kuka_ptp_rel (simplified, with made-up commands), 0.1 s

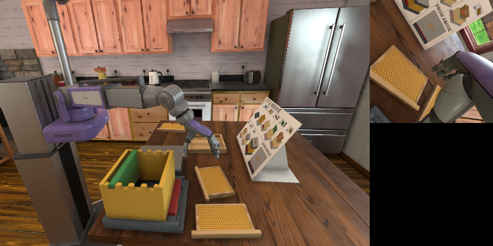R joints 40 96 190 13 -64 -48, 652 -465 143, -8 -24 -97, 100 0 -9, 93, tips 15 -8 122, 21 102 120, 4 103 123, -13 103 120, -28 100 99. Torso joints 696. Base. Camera 549 -1034 494, 8 93 -37, 99 -10 -3

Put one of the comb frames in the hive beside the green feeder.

PTP_REL {A1 -0.65, A2 -1.87, A3 3.3, A4 0.96, A5 2.66, A6 -0.70}
SET_thumb({thumb_x 0.0, thumb_y -3.1, thumb_z -1.4})
SET_index({index_x 0.0, index_y 3.1, index_z -1.5})
SET_middle({middle_x -0.2, middle_y 3.3, middle_z -2.0})
SET_ring({ring_x 0.0, ring_y 3.2, ring_z -1.8})
SET_little({little_x 0.0, little_y 1.9, little_z -1.7})
